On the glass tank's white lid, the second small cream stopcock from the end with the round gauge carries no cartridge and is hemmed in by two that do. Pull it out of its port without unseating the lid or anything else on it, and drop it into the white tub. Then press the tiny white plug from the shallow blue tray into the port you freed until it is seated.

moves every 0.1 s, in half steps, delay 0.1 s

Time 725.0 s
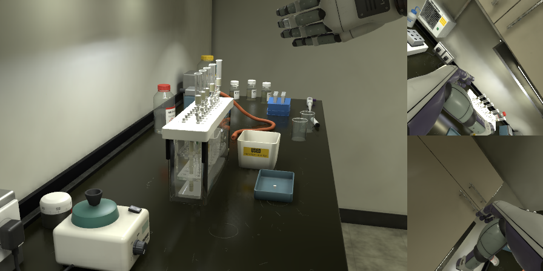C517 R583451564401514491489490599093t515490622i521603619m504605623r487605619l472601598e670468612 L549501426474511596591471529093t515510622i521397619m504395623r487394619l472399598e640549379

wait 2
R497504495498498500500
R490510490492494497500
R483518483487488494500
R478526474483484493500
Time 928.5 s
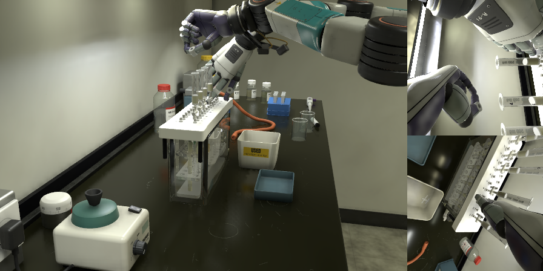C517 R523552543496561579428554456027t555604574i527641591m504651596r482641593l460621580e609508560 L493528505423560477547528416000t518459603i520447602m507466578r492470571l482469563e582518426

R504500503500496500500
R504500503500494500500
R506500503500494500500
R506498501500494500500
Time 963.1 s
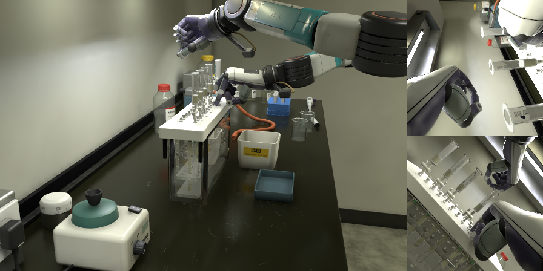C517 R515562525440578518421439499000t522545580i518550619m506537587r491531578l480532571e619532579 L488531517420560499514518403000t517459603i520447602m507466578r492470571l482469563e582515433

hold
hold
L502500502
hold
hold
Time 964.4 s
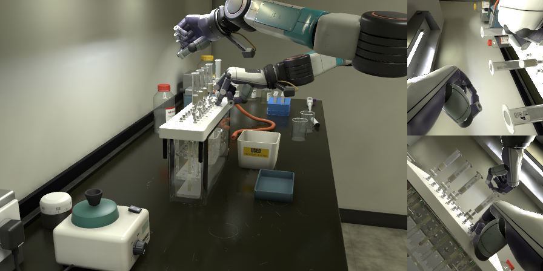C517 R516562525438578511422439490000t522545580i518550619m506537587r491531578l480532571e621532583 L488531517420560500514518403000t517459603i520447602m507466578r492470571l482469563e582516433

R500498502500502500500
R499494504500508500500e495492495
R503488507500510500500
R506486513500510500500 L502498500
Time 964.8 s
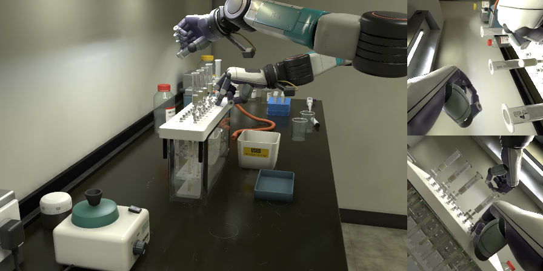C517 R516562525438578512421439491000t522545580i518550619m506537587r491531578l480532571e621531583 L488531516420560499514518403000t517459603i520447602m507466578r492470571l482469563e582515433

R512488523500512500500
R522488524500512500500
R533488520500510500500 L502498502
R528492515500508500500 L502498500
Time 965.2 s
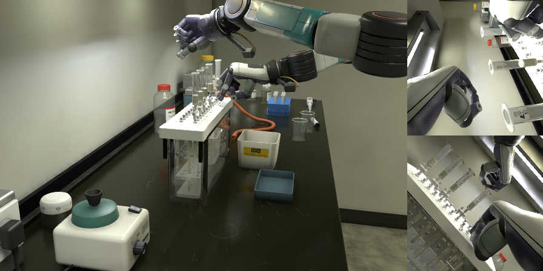C517 R519559529439578517421439498000t522545580i518550619m506537587r491531578l480532571e622530584 L488531517420560500514518403000t517459603i520447602m507466578r492470571l482469563e582515433

R513498506
hold
hold
R504498503 L504498499498502500500
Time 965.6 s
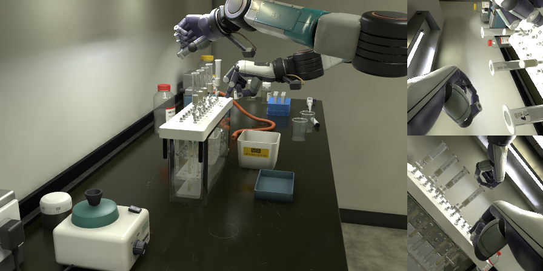C517 R522559532440578519421439501000t522545580i518550619m506537587r491531578l480532571e624530586 L488531517420560500514518403000t517459603i520447602m507466578r492470571l482469563e582515433

R513496517501498504500 L521496496496506497500t500499499i500501499m500500501l501500501
R524494535502496509500e532498536 L540492493495512493500t500503500i499496501m500499504r500500503l501500503
R535494551502494513500e548500550 L558486493492518490500t500507502i499491502m499499506r500500505l500499506
R539492564501492516500e564504559 L571486493490522488500t500508501i499491502m499499506r500500505
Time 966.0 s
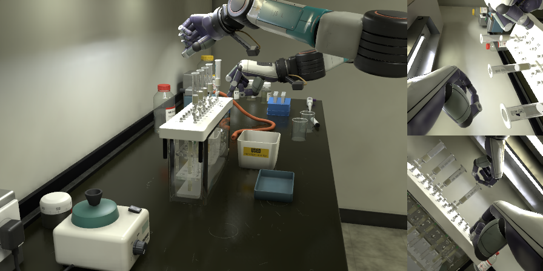C517 R525558536437576519423436499000t522545580i518550619m506537587r491531578l480532571e627530590 L492531516422562502510515402000t517460603i520446602m507466580r492470572l482469564e582515429

R532492577503490517500 L579490492488526486500m500499504r500499503l500498505
R520492587503490519500 L584496495489528484500m500499503r500499502l500499502e507484463
R496496585502490521500 L583508501487528483500m500499502l500499502
R472500574504490521500 L582520509487528483500
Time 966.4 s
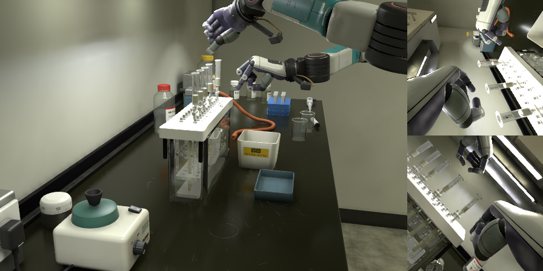C517 R531556552427566516432427493000t522545580i518550619m506537587r491531578l480532571e643532603 L509529515429570511492507401001t517467604i519438604m506465586r492469577l482468570e584512420

R452504552505490517500 L579532515487530481500
R441508532503492515500e481524482 L572540515487530481500
R441506522501494514500 L556544516487528483500
R446504518502494513500 L536550517487528483500
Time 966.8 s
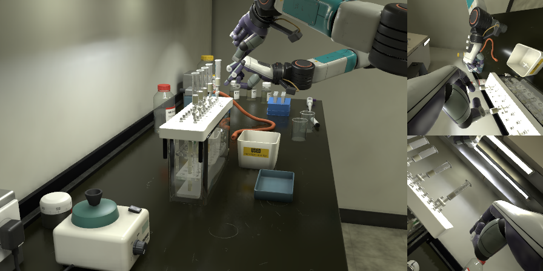C517 R521557564418555512443419486000t522545580i518550619m506537587r491531578l480532571e645537603 L527535518442579518471500404002t517468604i519437604m506464587r492469578l482468570e584513418

R454504518502496511500 L507556516489526484500
R463502515502496509500 L486558512490524486500
R470502511501496508500 L474556509490522488500
R472502507501498506500e483514481 L466552508492518488500
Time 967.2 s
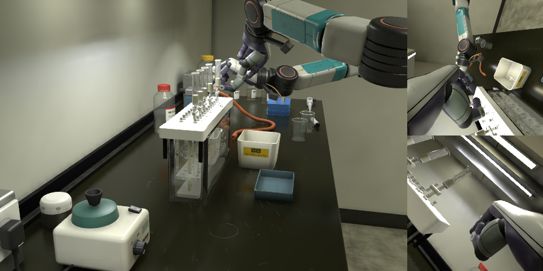C517 R511557568413549509451415483000t522545580i518550619m506537587r491531578l480532571e640544597 L530548522455587521452496413002t517468604i519437604m506464587r492469578l482468570e582519427

R485502503 L464542506495510493500
L465532504
R502496498 L469524502
L473520503
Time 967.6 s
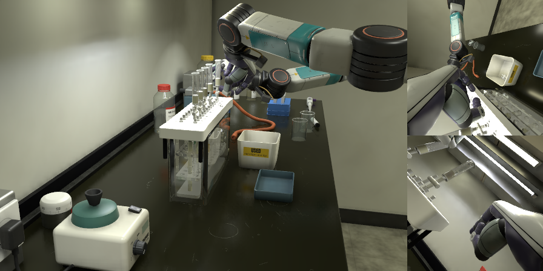C517 R506558569412546508453414482000t522545580i518550619m506537587r491531578l480532571e637546595 L523558523462590521444496417002t517468604i519437604m506464587r492469578l482468570e582522440

R502498502 L477514506
L485510505
L493504503
L498500500
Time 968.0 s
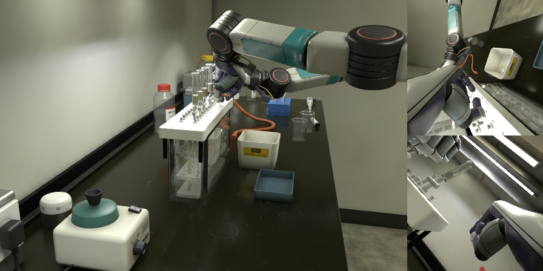C517 R507558569412546508453414482000t522545580i518550619m506537587r491531578l480532571e637545595 L517562524462590521444496417002t517468604i519437604m506464587r492469578l482468570e583523447

hold
hold
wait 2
L500498498
L498498498
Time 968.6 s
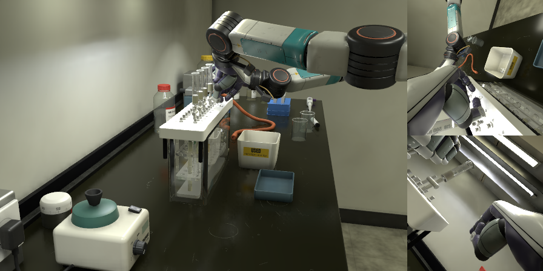C517 R507558569412546508453414482000t522545580i518550619m506537587r491531578l480532571e637545595 L517562524462590521444495417002t517468604i519437604m506464587r492469578l482468570e583523448

hold
hold
hold
R498496489500492502500 L500502500
R495494481498486502500 L500504500
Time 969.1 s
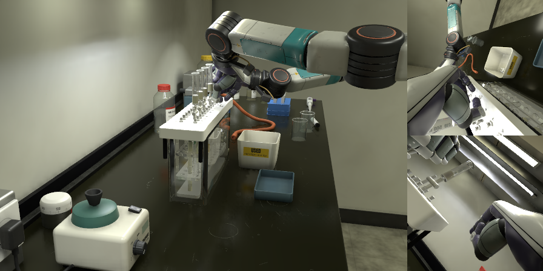C517 R507558569412546509453414482000t522545580i518550619m506537587r491531578l480532571e637545595 L517562524462590521444495417002t517468604i519437604m506464587r492469578l482468570e583523448

R496496477498484502500 L498504502
R497494475498482502500 L498504502
R496494477498482502500 L500502502
R496494479498484502500 L498504502
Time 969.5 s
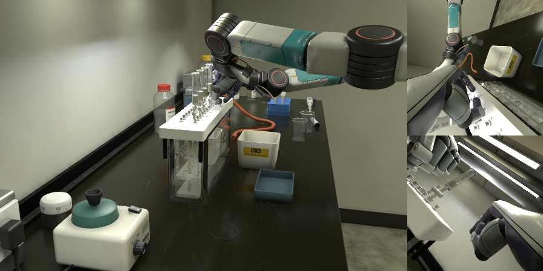C517 R505557564411545497457413478000t522545580i518550619m506537587r491531578l480532571e636548593 L516563524462590521444495417002t518467604i519437604m506464587r492469578l482468570e583523449

R495496483498486502500 L497504504
R497496483498486502500 L498502502
R497496483500488502500e484460499
R498496489500492500500e484454501 L500500500
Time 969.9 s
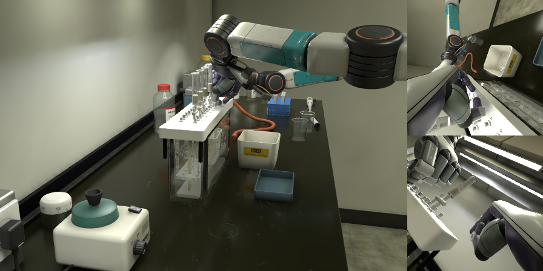C517 R504556560411544486460412474000t522545580i518550619m506537587r491531578l480532571e633544592 L516564524462590521444495417002t518467604i519437604m506464587r492469578l482468570e583523451

R499496496e489470502
R500500498498498500500 Lt498500500
hold
hold
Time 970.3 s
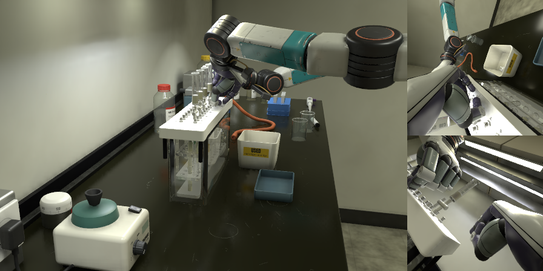C517 R504556558412544482462412473000t522545580i518550619m506537587r491531578l480532571e631537592 L516564524462590521444495417002t518467604i519437604m506464587r492469578l482468570e583523451

hold
R502498500
Lt498501500
L498500498
L498502498
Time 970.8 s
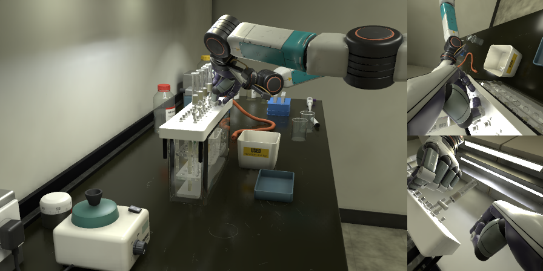C517 R504556558412544482462412473000t522545580i518550619m506537587r491531578l480532571e631537592 L516564524462590521444495417002t518467604i519437604m506464587r492469578l482468570e583523451

L498502498t498501501
L498502498
L498502498
Lt499498500i500503499
Lt500496500i500505499
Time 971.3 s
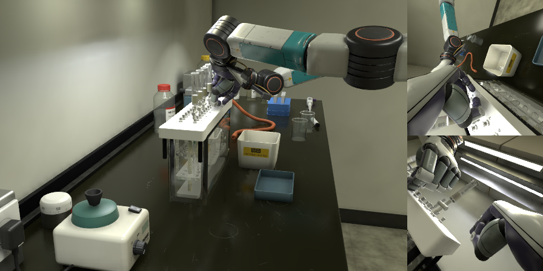C517 R504556558412544482462412473000t522545580i518550619m506537587r491531578l480532571e631537592 L515564524461590521444495417001t518467604i519437604m506464587r492469578l482468570e583523451

Lt500496500
Lt500497500i501504500
Li501504499
Lt500498500i501504499
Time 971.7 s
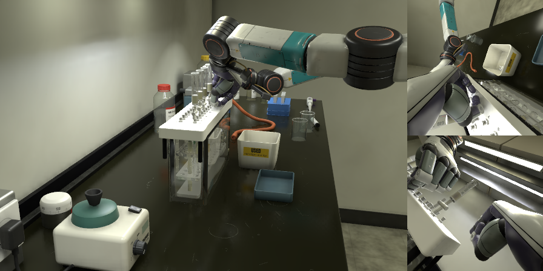C517 R504556558412544482462412473000t522545580i518550619m506537587r491531578l480532571e631537592 L515564524462590521444495417000t518463604i519442604m506464587r492469578l482468570e583523451

Lt499498500i500504499
Lt500497500
Lt500501499i500501499
Lt501499498i501503498m500500498r500500498l501500499
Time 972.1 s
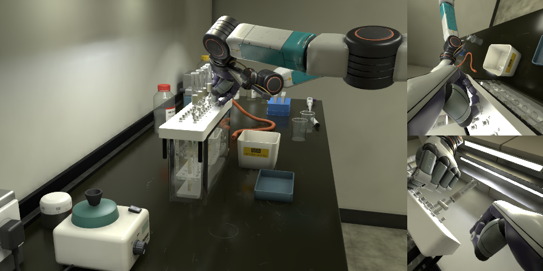C517 R504556558412544482462412473000t522545580i518550619m506537587r491531578l480532571e631537592 L515564524462590521444495417000t517461605i519446603m506464587r492469578l482468570e583523451

Lt501497497m500502496r500501496l501501496
Li500503498m500502496l502501496
Lt500495497i500503498m500502496r500501496l502501496
Lm500502496r500501496l501501496
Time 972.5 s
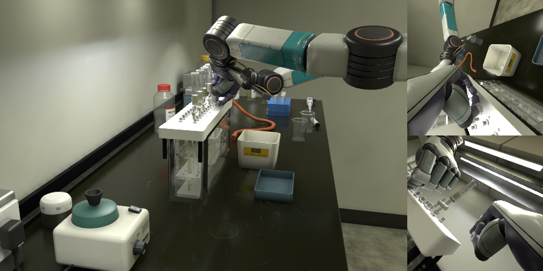C517 R504556558412544482462412473000t522545580i518550619m506537587r491531578l480532571e631537592 L515564524462590521444495417000t518462604i520447602m506465584r492469575l482468567e583523451

Lm500502496r500501496l501501496
Lm500501496r500501496l501500496
Lm500501496r500501496
Lm500501496r500501496l500500498
hold
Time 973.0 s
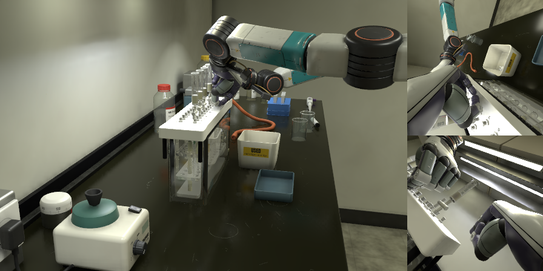C517 R504556558412544482462412473000t522545580i518550619m506537587r491531578l480532571e631537592 L515564524462590521444495417000t518461604i520447602m507467578r492471570l484469561e583523451

L500498500m500500497r500500497l500500499
L500496500
L502494498
L504492499t500496498i500503499m500499499r500499498
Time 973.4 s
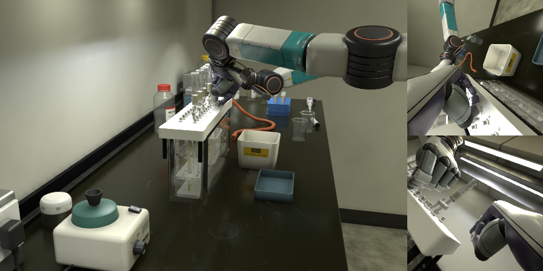C517 R504556558412544482462412473000t522545580i518550619m506537587r491531578l480532571e631537592 L515564524462590521444495417000t518461604i520447602m507468574r492471567l483469559e583523452

Lm500499500l501500501
L498496498
hold
hold
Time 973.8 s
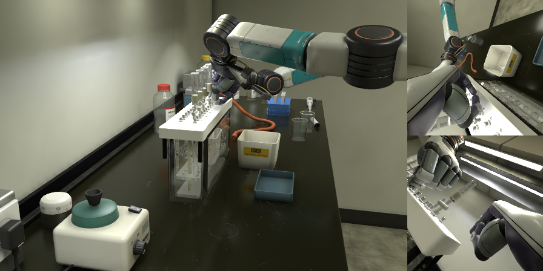C517 R504556558412544482462412473000t522545580i518550619m506537587r491531578l480532571e631537592 L515563524462590521444495417000t518462604i520447603m507467574r492471567l483469559e583523451

Li501503498
Lt501495497
hold
Lm500500499r499500498
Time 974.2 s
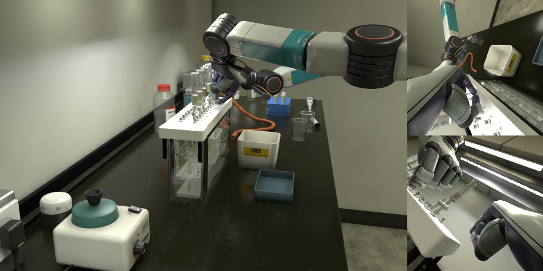C517 R504556558412544482462412473000t522545580i518550619m506537587r491531578l480532571e631537592 L515563524462590521444495417000t518461604i520447603m507467574r492471567l483469559e583523451

L504500503
hold
hold
hold
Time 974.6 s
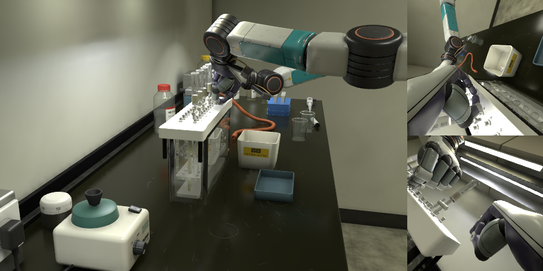C517 R504556558412544482462412473000t522545580i518550619m506537587r491531578l480532571e631537592 L516563524462590521444495417000t518461604i520447603m507467573r492471567l483469559e583523451

L509494496
L518490491e496496458
L529490485500496500500
L540490483500492500500
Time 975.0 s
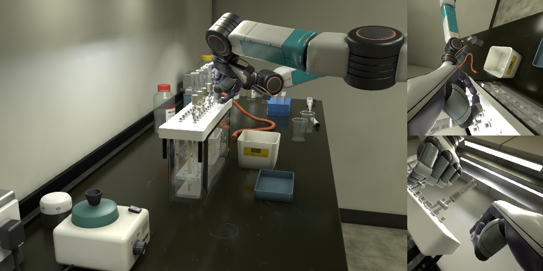C517 R504556558412544482462412473000t522545580i518550619m506537587r491531578l480532571e631537592 L517562523462590521444495417000t518461604i520447603m507467573r492471567l483469559e582523446

L551494479500488500500
R502498500 L560498474500484500500
L559510468500482500500
R500498500 L551526465500482498500
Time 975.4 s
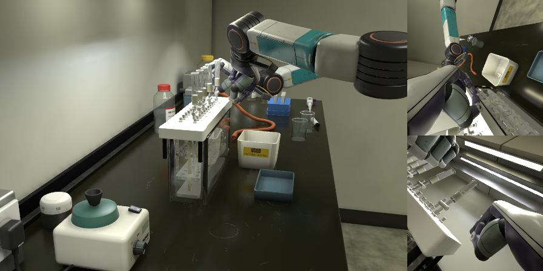C517 R504556558412544482462412473000t522545580i518550619m506537587r491531578l480532571e631537592 L528561518459590517453495412000t518461604i520447603m507467573r492471567l483469559e583524428

R500500502 L539540465500482498500e514510434
L531548463500482500500e515512444
L530550461500482500500e516512448
L528550460500482498500
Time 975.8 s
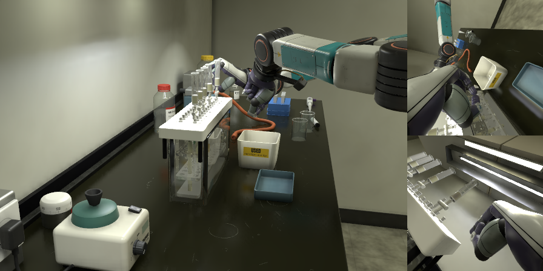C517 R504556558412544482462412473000t522545580i518550619m506537587r491531578l480532571e631537592 L537569510457590510466495406000t518461604i520447603m507467573r492471567l483469559e586526413

L526550460500482500500
L528552460500482500500
R500498498 L527554466500482500500
L525556474500482500500
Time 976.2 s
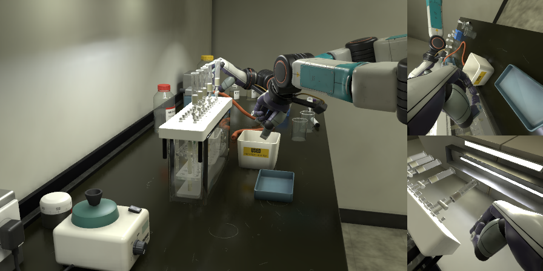C517 R504556558412544482462412473000t522545580i518550619m506537587r491531578l480532571e631537592 L543581501456590505479495402000t518461604i520447603m507467573r492471567l483469559e590530403

L521558484500482500500
L518558489500484500500
L513552496500486500500
L511546498500488500500
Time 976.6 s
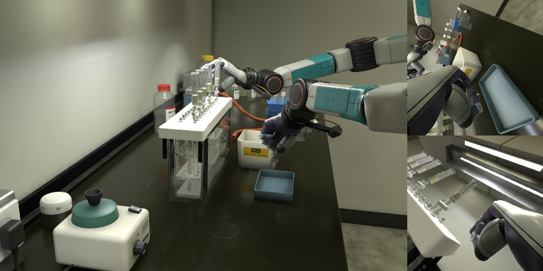C517 R504556558412544482462412473000t522545580i518550619m506537587r491531578l480532571e631537592 L547594497456590499493495400000t518461604i520447603m507467573r492471567l483469559e593536398

L508540499500492500500
L506536499
L502530500
L500524500
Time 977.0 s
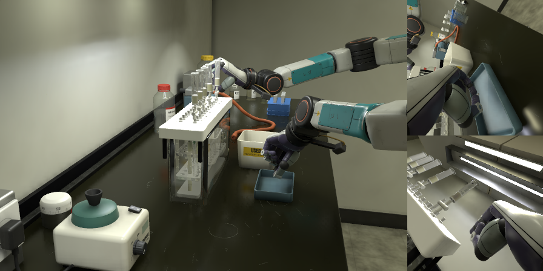C517 R504556558412544482462412473000t522545580i518550619m506537587r491531578l480532571e631537592 L549604496457590496499495400000t518461604i520447603m507467573r492471567l483469559e594542399

L502518500
L502512498
R500498500
R498500500
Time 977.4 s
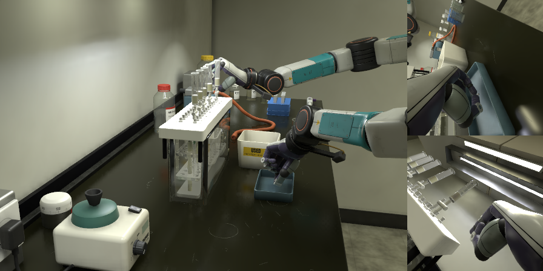C517 R504556558412544482462412473000t522545580i518550619m506537587r491531578l480532571e631537592 L549608497456590496499495400000t518461604i520447603m507467573r492471567l483469559e594544400

hold
R502498498 L502498500
hold
L502500500
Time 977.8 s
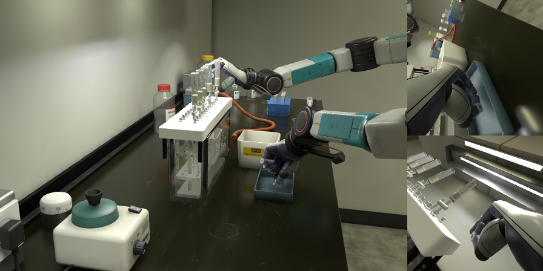C517 R504556558412544482462412473000t522545580i518550619m506537587r491531578l480532571e631537592 L549608496456590496499495400000t518461604i520447603m507467573r492471567l483469559e594544400

L502502500
L502504500
L500506500
hold
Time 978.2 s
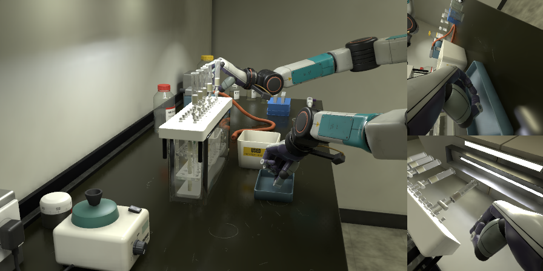C517 R504556558412544482462412473000t522545580i518550619m506537587r491531578l480532571e631537592 L549609496456590496499495400000t518461604i520447603m507467573r492471567l483469559e594544400

L500502498
L502502498
hold
Li500502499r500500498
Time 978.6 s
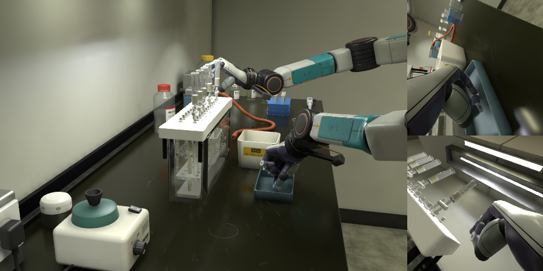C517 R504556558412544482462412473000t522545580i518550619m506537587r491531578l480532571e631537592 L549610496456590496499495400000t518461604i520447603m507467573r492471567l483469559e595545400

Lt500499499i500501500r500500499l501500500
Lt500501500i500499500r499500500l500500501
Lr499500500l500500501
Lt500502500i500499500r500499500l500500501
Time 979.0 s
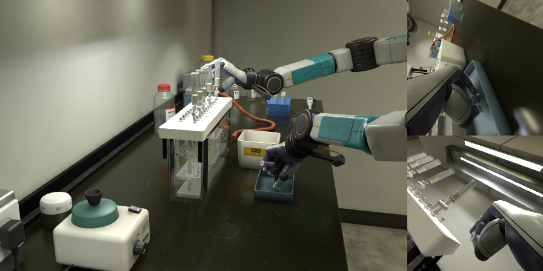C517 R504556558412544482462412473000t522545580i518550619m506537587r491531578l480532571e631537592 L549610496456590496499495400000t518462604i520447603m507467573r492471567l483470559e595545400

Lt500504501i499495502m500499505r500500503l500500504
Lt500507500i499492502m500498508r500500503l500499506
Li499492502m500498509r500500503l500499504
Lt500502499i499495500m500498507r500499503l500499502
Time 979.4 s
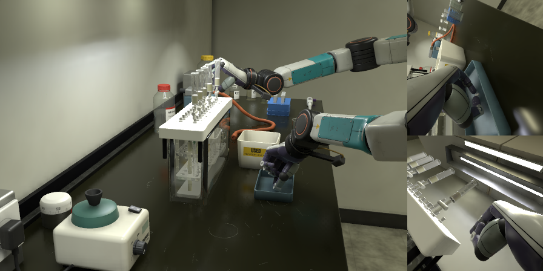C517 R504556558412544482462412473000t522545580i518550619m506537587r491531578l480532571e631537592 L549610496456590496499495400000t518466604i519442604m507466577r492471570l482470562e595545400

Lt500499500i499498500m500499506r500499503l500499502
Lr500499503l500499503
Lr500499505l500499506
hold
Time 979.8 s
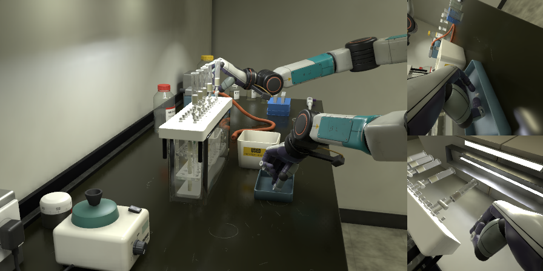C517 R504556558412544482462412473000t522545580i518550619m506537587r491531578l480532571e631537592 L549610496456590496499495400002t518467604i518437605m507464585r492469574l482468565e595545400

R500498500 Lm499499501l500499502
R500500502 Ll500500502
R500500502
hold
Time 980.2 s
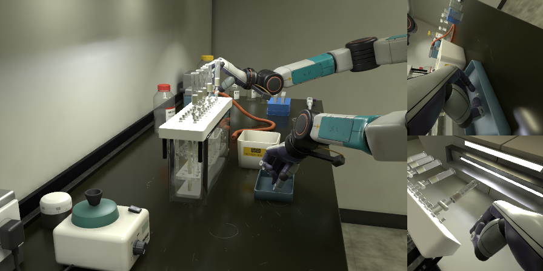C517 R504556558412544482462412473000t522545580i518550619m506537587r491531578l480532571e631537592 L549610496456590496499495400002t518467604i518437605m506464587r492469578l482468570e595545400

hold
hold
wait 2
L501500496
hold
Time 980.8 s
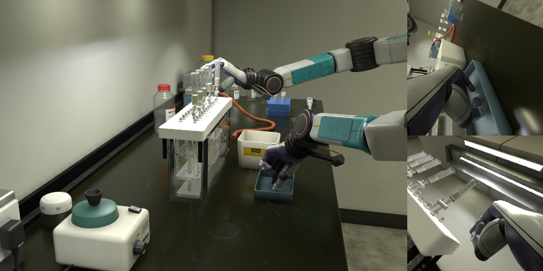C517 R504556558412544482462412473000t522545580i518550619m506537587r491531578l480532571e631537592 L549610497456590496499495400002t518467604i518437605m506464587r492469578l481468571e595545400

hold
hold
L500496500501500494500e493486503
L500494500501500486500
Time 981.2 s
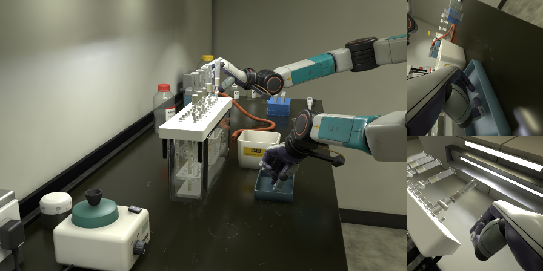C517 R504556558412544482462412473000t522545580i518550619m506537587r491531578l480532571e631537592 L549610496457590496499495400002t518467604i518437605m506464587r492469578l481468571e595545400

L498492500502502480500
L498494500502502478500
L496492501502502478500
L498494502502502478500
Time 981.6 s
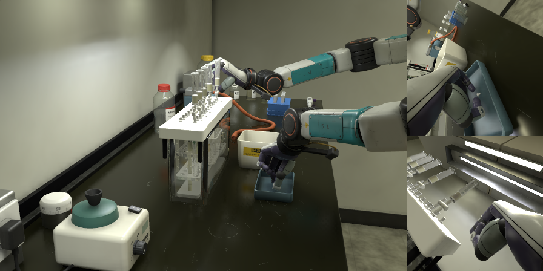C517 R504556558412544482462412473000t522545580i518550619m506537587r491531578l480532571e631537592 L549609496471596498497497400002t518467604i518437605m506464587r492469578l481468571e593541401

L498498502504500480500
L500502502503500482500
L500502500501502486500
L500500500500502488500
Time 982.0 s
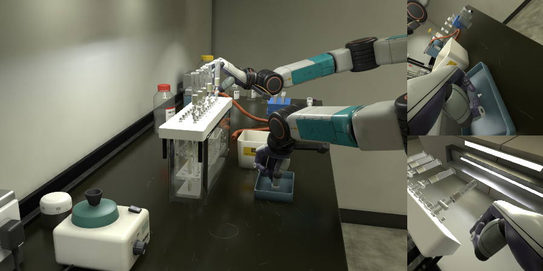C517 R504556558412544482462412473000t522545580i518550619m506537587r491531578l480532571e631537592 L549609497485599500496499400002t518467604i518437605m506464587r492469578l481468571e592541404

L500500500502500490500
L500500500501500494500
hold
L500500500500500498500
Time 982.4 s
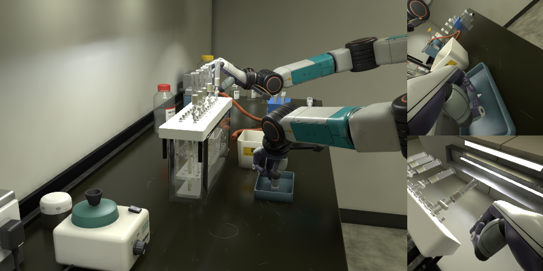C517 R504556558412544482462412473000t522545580i518550619m506537587r491531578l480532571e631537592 L549609497491600501495500400002t518467604i518437605m506464587r492469578l481468571e591543406

hold
L502498500
R498500498
hold
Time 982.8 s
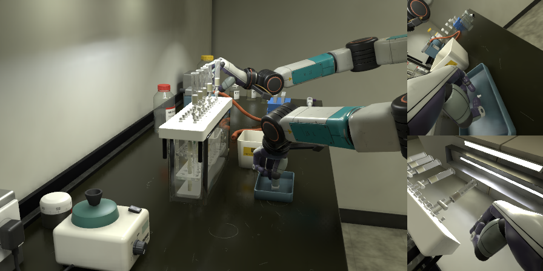C517 R504556558412544482462412473000t522545580i518550619m506537587r491531578l480532571e631537592 L549609497492600501495500400002t518467604i518437605m506464587r492469578l481468571e591543406

hold
hold
R500498500 L500502498
L500504498
R502498500 L502504500
